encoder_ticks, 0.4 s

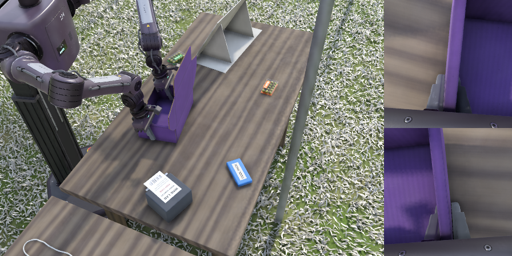R joints 98 32 -125 106 -55 -16 -13, 481 -142 24, 26 -3 -96, -10 -100 0, 10. L joints 96 26 -123 100 -53 -15 -23, 503 102 23, 28 -2 -96, -8 -100 0, 9. Torso joints 743. Base. Camera 891 -1108 1156, -17 66 -73, 98 19 -6
3162,2408,627,3252,1421,1861,1898,10,3144,2344,650,3189,1444,1878,1792,9,743,0,0,2048

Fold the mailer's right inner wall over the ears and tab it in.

3147,2410,613,3255,1443,1822,1898,9,3138,2346,643,3188,1457,1867,1782,4,741,0,0,2048
